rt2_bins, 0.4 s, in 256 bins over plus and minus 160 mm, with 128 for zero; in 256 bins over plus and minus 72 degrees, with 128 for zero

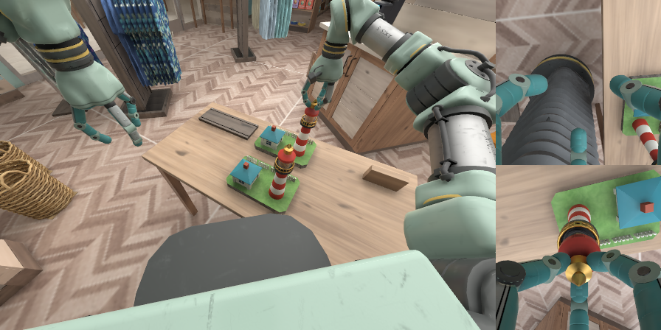R 581 -334 1014, -2 1 -100, 99 12 -1, 18, tips 0 -17 146, 15 9 146, -14 9 146. L 444 221 1078, 0 1 -100, 96 -27 0, 68, tips 0 42 147, 37 -21 147, -37 -21 147. Base. Camera 100 -13 1340, 61 -10 -79, -17 -99 0

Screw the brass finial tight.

0 128 128 128 128 128 128 213 128 116 133 144 135 135 114 136 135 128 128 128 128 128 128 133 128 128 128 128 128 128 128 128 128 128 128 128
